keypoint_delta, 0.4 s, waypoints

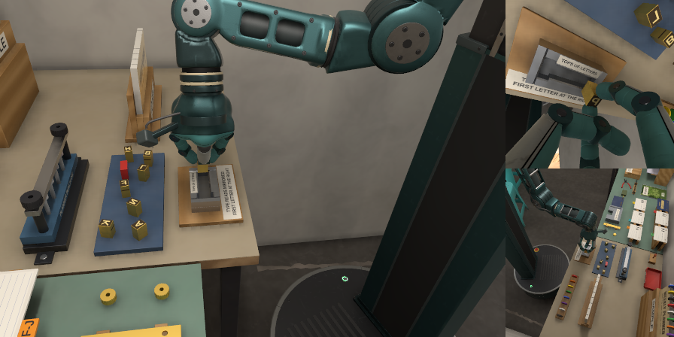R -62 417 539, -5 96 29, -15 -30 94, 25, tips 0 29 106, 15 8 154, -15 8 154. Base. Camera 487, 4 62 78, 100 -6 0

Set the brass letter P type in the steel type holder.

R500514500498496514503505486t500500499i487492493m513492493 B500500500
